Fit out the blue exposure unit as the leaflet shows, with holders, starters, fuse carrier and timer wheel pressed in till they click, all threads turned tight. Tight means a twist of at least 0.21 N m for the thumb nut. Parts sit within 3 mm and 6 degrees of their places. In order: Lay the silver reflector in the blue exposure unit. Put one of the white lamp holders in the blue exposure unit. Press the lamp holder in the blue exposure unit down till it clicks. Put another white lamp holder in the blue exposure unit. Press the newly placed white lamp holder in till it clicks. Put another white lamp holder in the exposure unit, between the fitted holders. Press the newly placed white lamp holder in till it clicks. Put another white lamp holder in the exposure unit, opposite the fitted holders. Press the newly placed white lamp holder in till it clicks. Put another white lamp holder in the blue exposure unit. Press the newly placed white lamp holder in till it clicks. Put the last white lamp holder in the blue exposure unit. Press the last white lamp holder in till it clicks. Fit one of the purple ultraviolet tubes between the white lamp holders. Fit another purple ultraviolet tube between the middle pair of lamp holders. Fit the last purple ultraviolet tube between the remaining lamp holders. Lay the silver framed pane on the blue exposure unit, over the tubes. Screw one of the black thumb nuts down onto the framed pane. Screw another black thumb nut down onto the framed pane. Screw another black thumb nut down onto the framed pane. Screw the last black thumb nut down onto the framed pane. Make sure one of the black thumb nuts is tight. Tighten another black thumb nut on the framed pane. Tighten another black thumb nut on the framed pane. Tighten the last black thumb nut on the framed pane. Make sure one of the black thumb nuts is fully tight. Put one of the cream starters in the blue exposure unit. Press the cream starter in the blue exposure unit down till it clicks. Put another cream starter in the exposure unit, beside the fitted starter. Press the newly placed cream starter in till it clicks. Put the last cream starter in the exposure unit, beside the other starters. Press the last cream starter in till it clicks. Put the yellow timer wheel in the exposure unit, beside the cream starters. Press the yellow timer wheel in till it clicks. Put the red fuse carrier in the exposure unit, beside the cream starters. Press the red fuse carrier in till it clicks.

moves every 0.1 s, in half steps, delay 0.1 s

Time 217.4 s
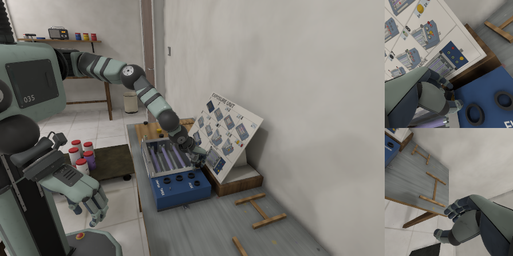C524 R450582325501600501599499483035t512515604i517562605m503563605r490563602e389481301 L511620420501600501424501435018t512482605i513440606m506464562r492466555e446533432

hold
Li500499500
L497498503
hold
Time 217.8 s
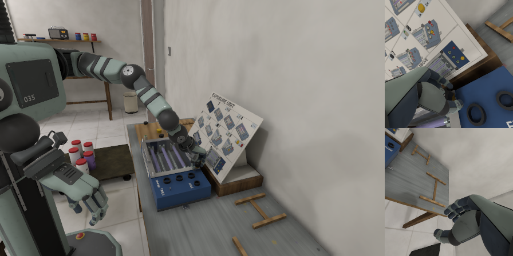C524 R449582326501600501599499483035t512515604i517562605m503563605r490563602e389481301 L511620420501600501424501435018t512482605i513440606m506464562r492466555e446533433

hold
hold
L496498511500514500500t500496500i500504500
L496498517500528500500t500495500i500506500
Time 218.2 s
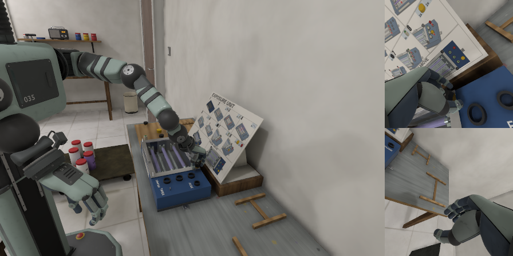C524 R449582326501600501599499483035t512515604i517562605m503563605r490563602e389481301 L511620420501600501423501436018t512482605i513439606m506464562r492466555e447533433

L494498520500532500500t500495500i500506500
L494498520500532500500t500495500i500506500
L493500522500532500500t500496500i500506500
L491500525500528500500t500496500i500507500
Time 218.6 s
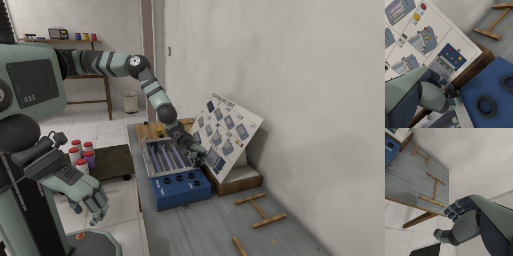C524 R450582326501600501599499483035t512515604i517562605m503563605r490563602e389481301 L511620423502600501410502457009t513476605i513445606m506464562r492466555e449526443

L490500521500516502500t500501500i500508499
L492500518502504501500t499500500i500510499
L492500518502500501500t499493498i500511497
L491502516t500481494i502520492m500500498r500500498
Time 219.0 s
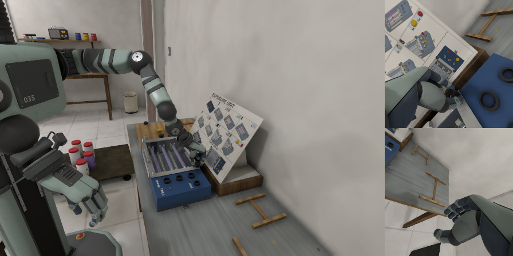C524 R450583325501600501599499483035t512515604i517562605m503563605r490563602e388481301 L511619424502600500406502467009t514477605i514447607m506464562r492466555e450523448

Lt501471488i504529485m500500497
L491502516502504501500t501470487i505531484r500500497
L490500519502536501500t500476489m500500497
L490500521504572501500m500500497r500500498
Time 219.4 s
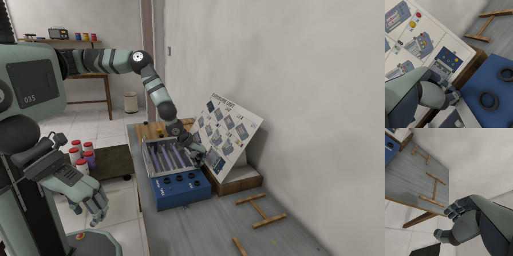C524 R450583325501600501599499483035t512515604i517562605m503563605r490563602e389481301 L511620423502600500404502473000t518464602i514452605m506464559r492466553e450522449

L489500523504586501500t497485492i504525486r500500498
L488498521502590501500m500500497r500500498
L490500521502592501500
L490500519502592501500t494494497m500500497r500500498
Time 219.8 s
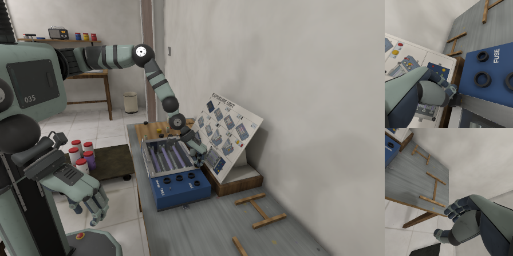C524 R450582326501600501599499483035t512515604i517562605m503563605r490563602e389480301 L511620424502600500407502536000t522453597i514453605m506464556r492466550e450517460

L490500517502592501500
L487500515500592502500t494498499m500499498r500499498
L487502513500592502500
L486502511502586501500t495499500
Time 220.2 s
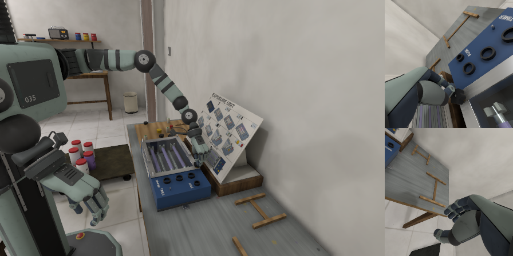C524 R450582326501600501599499483035t512515604i517562605m503563605r490563602e388481301 L512620425503600500452502587000t521451595i513452605m506463554r492466548e450523464

L484502512502556501500m500499499r500499499
hold
L480502513
Lr499499499
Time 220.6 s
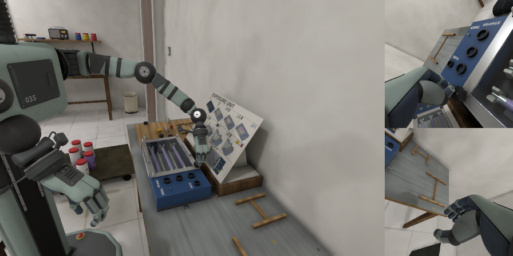C524 R450583325501600501599499483035t512515604i517562605m503563605r490563602e388481301 L512620425504600499482501598000t521451595i513452605m506462553r492464547e450534463

L482502512501502504500
hold
hold
Lt495500500
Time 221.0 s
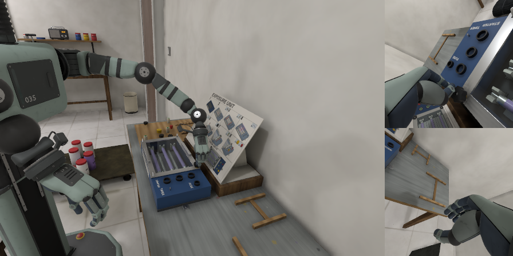C524 R450583325501600501599499483035t512515604i517562605m503563605r490563602e388481301 L512620425503600499483502598000t521451595i513452605m506462553r491464546e450534463

L482500512t494508503i503517492m500500502r501501502
Lt492523508i500499499m500501506r501501504
Lt492533509i499486500m500503507r501502507
Lt492536509i499485500m499501507r500500506
Lt494538507i500486499r500501505
Lt495534503i500494500m500500502
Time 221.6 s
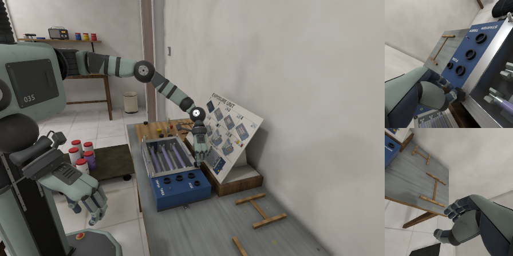C524 R449582326501600501599499483035t512515604i517562605m503563605r490563602e388481301 L511618425503600499483501598001t515466600i512441605m506464559r492465553e450533463

L499516506t496530501i500499500m500500502
Lt500502500
Lt502491500
Lt502487501i500501500
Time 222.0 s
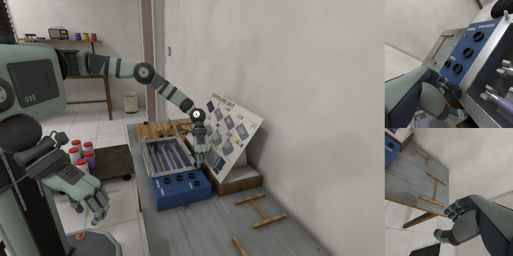C524 R450582326501600501599499483035t512515604i517562605m503563605r490563602e389481301 L511620426502600500483501599037t510499604i512435605m505464562r492466555e450535463

hold
Lt501496500
hold
hold
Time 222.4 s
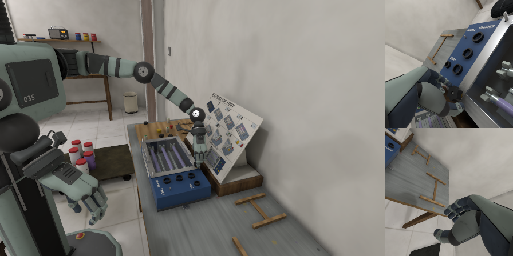C524 R449582326501600501599499483035t512515604i517562605m503563605r490563602e389481301 L510620426502600500483501599024t512487605i512436605m505464563r492466555e450534463

hold
hold
hold
L496496499
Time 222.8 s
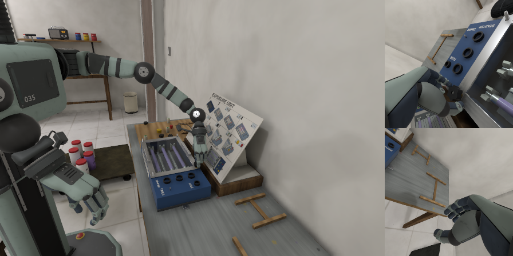C524 R450582326501600501599499483035t512515604i517562605m503563605r490563602e389481301 L511620426502600500483501599023t513485604i513436605m505464563r492466555e450534463

hold
L496498499
hold
hold
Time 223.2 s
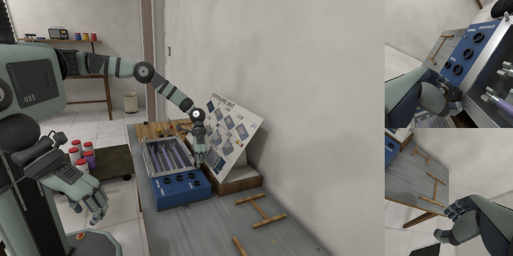C524 R450582326501600501599499483035t512515604i517562605m503563605r490563602e389481301 L510620426502600500483501599023t513485604i513436605m505464563r492466555e450534463

hold
L496496501
hold
L496496501
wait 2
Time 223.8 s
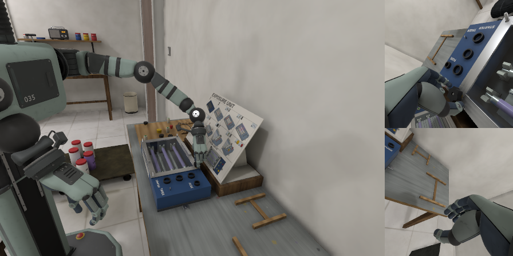C524 R449582326501600501599499483035t512515604i517562605m503563605r490563602e389481301 L510619426502600500483501599023t513485604i513436605m505464563r492466555e450533463

L496498501500498500500
L498498500500488500500
L496498501500476500500
L496500501500472498500e501470512
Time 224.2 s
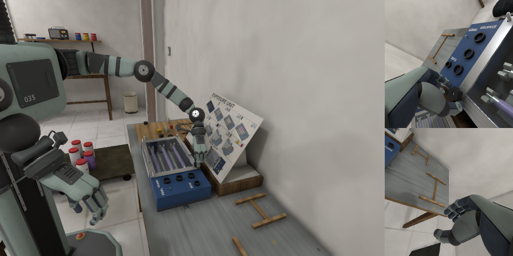C524 R450582326501600501599499483035t512515604i517562605m503563605r490563602e389481301 L510619426502600500479500598023t513485604i513436605m505464563r492466555e450532463

L496500501500470498500
L496500501500470500500
L498500500500466500500
L498500499500446500500
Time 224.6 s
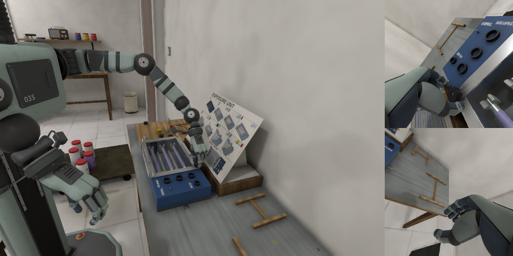C524 R449582326501600501599499483035t512515604i517562605m503563605r490563602e389481301 L510620426502600500457501590023t513485604i513436605m505464563r492466555e450525465

L498498499500424500500
L496498501500414500500
L498498500500412500500
L498498500502412500500
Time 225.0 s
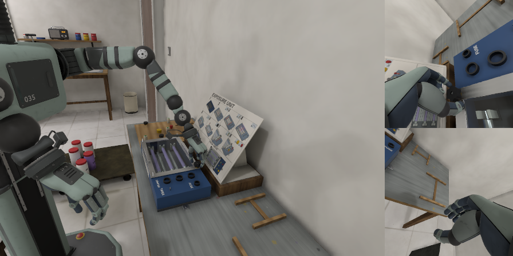C524 R449582326501600501599499483035t512515604i517562605m503563605r490563602e389481301 L510620426502600500418501557023t513485604i513436605m505464563r492466555e450518465

L500498500501418498500
L500498500500450498500
L498498500500482500500
hold
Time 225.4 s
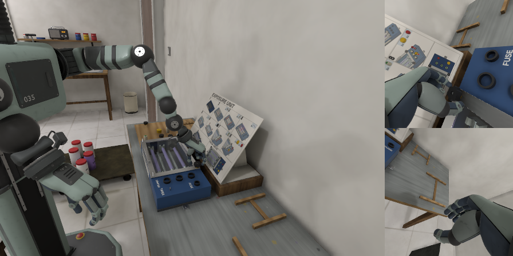C524 R450582326501600501599499483035t512515604i517562605m503563605r490563602e389481301 L510619426502600500400502505023t513485604i513436605m505464563r492466555e450518458

hold
hold
hold
L500502500
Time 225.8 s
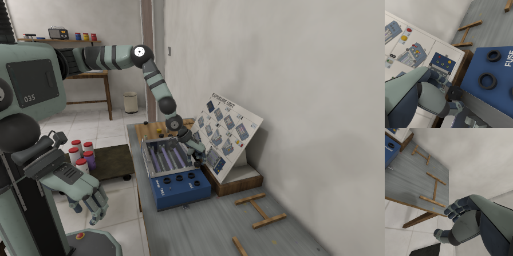C524 R449582326501600501599499483035t512515604i517562605m503563605r490563602e389481301 L510619426502600501400502504023t513485604i513436605m505464563r492466555e450518457

L500502500
hold
hold
L498498500500462500500t500499500i500502500
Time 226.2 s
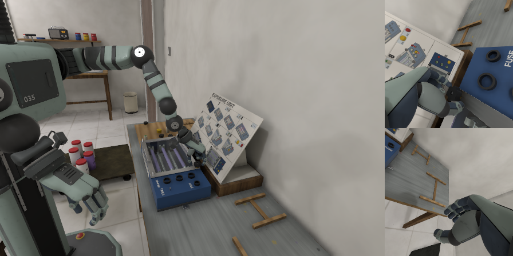C524 R450582326501600501599499483035t512515604i517562605m503563605r490563602e389481301 L510620426502600501400502504023t513485604i513436605m505464563r492466555e450518457

L498498500500432500500t500496500i500505500
L498498499500450500500
Lt500496500i500505500
Lt500496500i500505500
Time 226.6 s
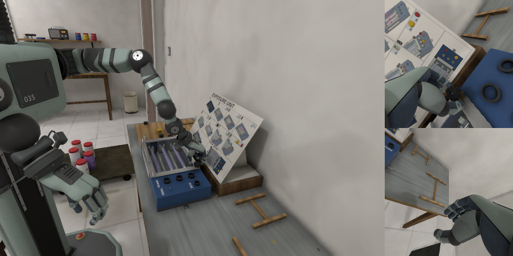C524 R449582326501600501599499483035t512515604i517562605m503563605r490563602e389481301 L510620425501600501404501472019t513483604i513439605m505464563r492466555e450522450

Lt500496500i500505500
Lt500496500i500505500
L497500503500506500500t500496500i500499500e502508510
L496500501500542500500t500496500i500499500e500488537
